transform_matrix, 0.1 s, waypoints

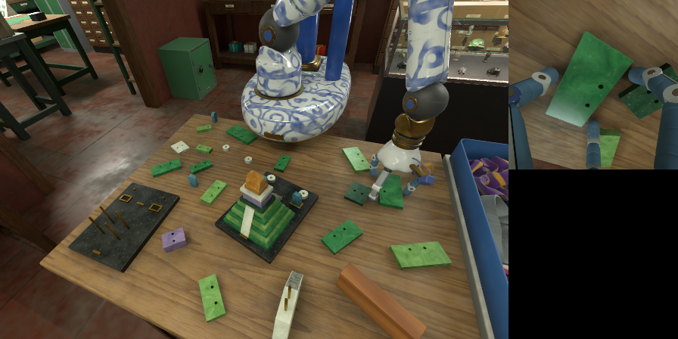R 252 359 815, -1 -1 -100, 4 -100 1, 92, tips 0 -54 147, 47 27 147, -47 28 147. Base. Camera 776 228 1318, -65 -31 -69, -37 93 -7
matrix: 0.999 0.044 -0.005 0.252 0.044 -0.999 -0.006 0.359 -0.006 0.005 -1.000 0.815; gripper: 0.092; thumb: 0.000 -0.054 0.147; index: 0.047 0.027 0.147; middle: -0.047 0.028 0.147
base: 0.000 0.000 0.000

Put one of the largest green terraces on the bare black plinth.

matrix: 0.999 0.043 0.001 0.252 0.043 -0.999 -0.004 0.359 0.001 0.004 -1.000 0.815; gripper: 0.080; thumb: 0.000 -0.046 0.147; index: 0.042 0.023 0.147; middle: -0.042 0.024 0.147
